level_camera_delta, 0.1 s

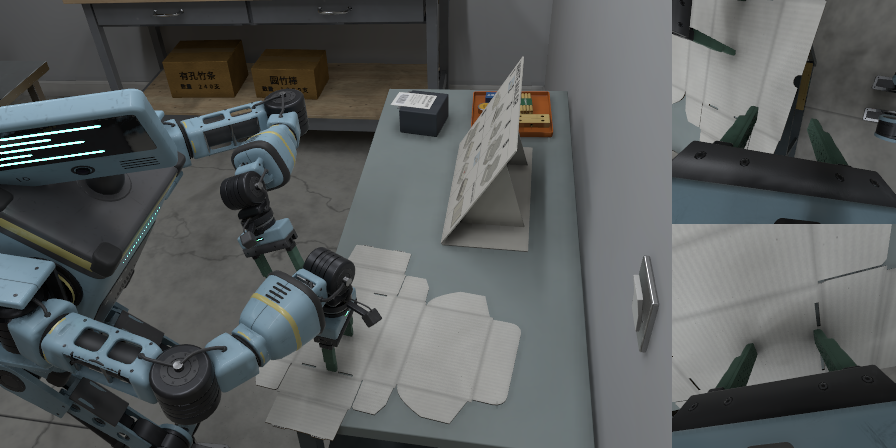R -98 1016 880, -1 100 3, -36 2 -93, 80. L -204 972 1045, 31 90 -30, -88 39 25, 70. Base. Camera 1832, -6 62 78, 99 10 0

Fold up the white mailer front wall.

R499510500500500499501 L518521486500507500500 B500500500
